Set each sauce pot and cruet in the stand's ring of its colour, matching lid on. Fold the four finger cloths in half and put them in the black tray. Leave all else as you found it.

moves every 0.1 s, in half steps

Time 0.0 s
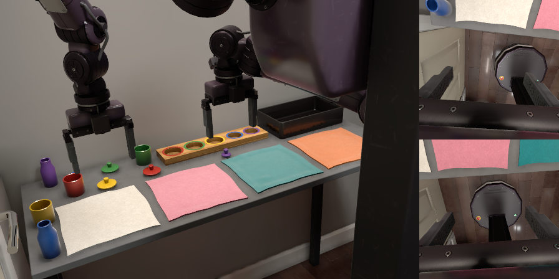C524 R510602485500600500589500546110e589578453 L440601447500600500589500545110e434475398

R503498499 L503498499
B502499500
B507497500
B515494500
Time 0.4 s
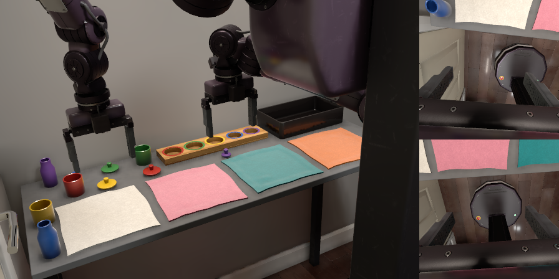C524 R510601486500600500589500546110e589578454 L440601449500600500589500545110e434475399

B523490500
B529487500
B535485500
B540482500
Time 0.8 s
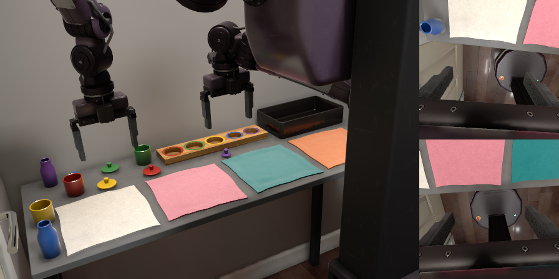C524 R509602502500600500589500546110e588578468 L439601465500600500589500545110e433475413

B544480500
B547480500
B549479500
B550478500
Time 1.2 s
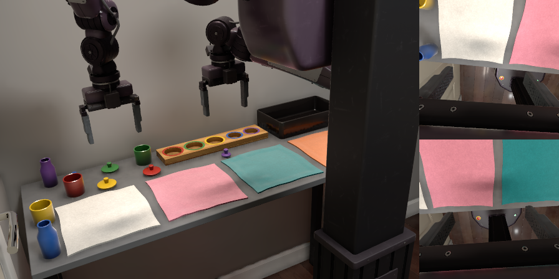C524 R507602522500600500589500546110e586578490 L438601485500600500589500545110e432475436

R503500499 B550478500
B549479499
B546480499
B543481500
